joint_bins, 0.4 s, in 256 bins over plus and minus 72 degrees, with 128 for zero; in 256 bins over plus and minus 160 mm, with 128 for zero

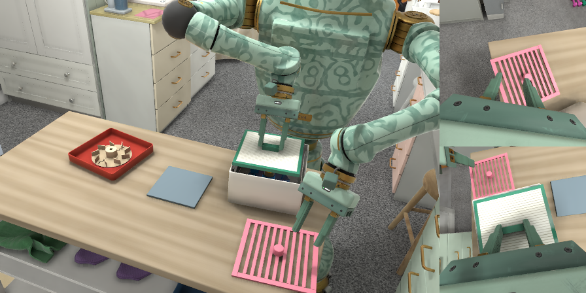R joints 106 21 -110 129 -155 97 81, 413 -31 140, 52 3 -85, 8 -100 1, 43. L joints 94 23 -103 76 -124 56 21, 645 107 89, 46 -23 -85, -45 -90 0, 45. Torso joints 313. Base. Camera 1261 97 693, -79 -25 -56, -32 95 3

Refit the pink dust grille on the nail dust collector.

126 125 127 122 131 127 124 89 128 128 128 128 128 128 127 104 128 128 128 128
